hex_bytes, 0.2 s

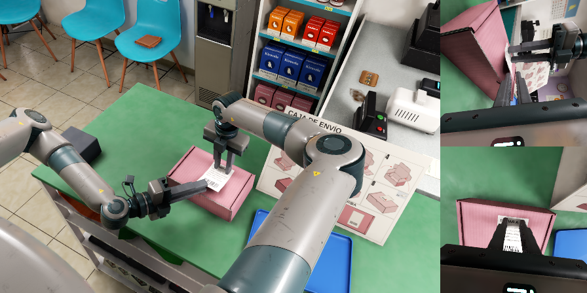R 53 801 621, 0 100 1, 86 0 -51, 30. L -11 787 535, 85 19 48, 16 -98 9, 12. Base. Camera 888, 4 75 66, 100 -6 0

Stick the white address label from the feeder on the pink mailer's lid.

8058017F1800800800C427FA80F6ED800800800E79800800800
